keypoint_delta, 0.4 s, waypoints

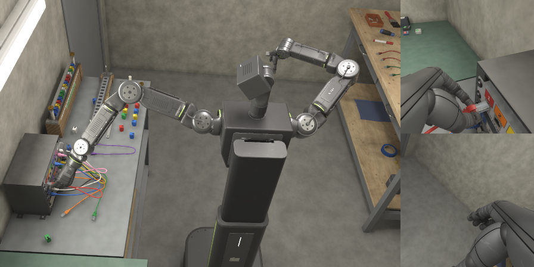R 465 1234 1714, 0 100 0, -2 0 100, 81, tips 13 -10 103, 18 89 104, 3 90 105, -11 90 102, -24 88 86. L -486 1422 1063, -62 78 6, 3 -5 100, 3, tips 13 -28 105, 13 -50 106, 6 -37 56, -9 -35 50, -18 -34 45. Base. Camera 1588, 6 71 70, 100 -8 0

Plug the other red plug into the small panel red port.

R500500500500500500500500500 L491498501501500495501499504t500493498i501507498m500500500r500500500l500500499 B500500500
